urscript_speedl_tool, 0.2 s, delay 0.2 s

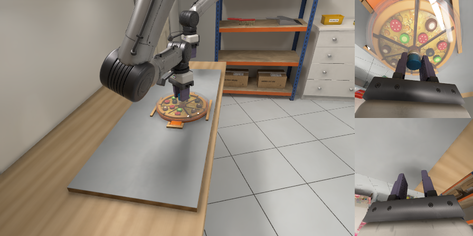R 45 368 1174, 0 100 0, -41 0 91, 35. L -9 415 804, 0 100 0, -59 0 81, 31. Base. Camera 495, -3 54 84, 100 6 0

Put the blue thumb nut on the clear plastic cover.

speedl(in_tool([0.000, 0.000, 0.000, 0.00, 0.00, 0.00]), a=5) # right
rq_move(160) # right
speedl(in_tool([0.001, -0.001, 0.000, -0.02, 0.00, 2.13]), a=5) # left
rq_move(189) # left
set_base([0.000, 0.000, 0.00])
